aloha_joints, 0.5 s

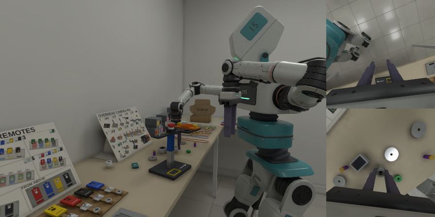R joints 98 41 -116 98 -87 69 135, 472 -214 38, 0 0 -100, -99 -17 0, 30. L joints 112 59 -88 129 -68 99 -149, 321 221 238, -1 0 -100, 66 75 0, 45. Torso joints 354. Base. Camera 658 953 429, -9 -99 -12, -100 9 0
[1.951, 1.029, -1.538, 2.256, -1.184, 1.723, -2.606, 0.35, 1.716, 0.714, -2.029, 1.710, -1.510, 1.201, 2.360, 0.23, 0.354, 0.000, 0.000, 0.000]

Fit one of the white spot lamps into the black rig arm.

[1.953, 1.031, -1.536, 2.268, -1.188, 1.720, -2.598, 0.35, 1.901, 0.752, -1.940, 1.752, -1.359, 1.398, 2.337, 0.00, 0.354, 0.000, 0.000, 0.000]
